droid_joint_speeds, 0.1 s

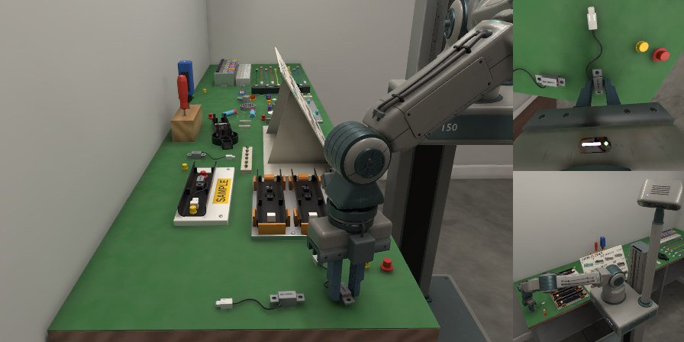R joints 5 77 -52 81 67 56 87, 545 -343 20, 0 0 -100, -32 95 0, 23. Torso joints 612. Base. Camera 1066 -452 446, -91 -4 -40, -4 100 -1

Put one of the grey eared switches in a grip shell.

[0.00, 0.00, 0.00, 0.00, 0.00, 0.00, 0.00, 1.00, 0.000, 0.000, 0.000, 0.00]
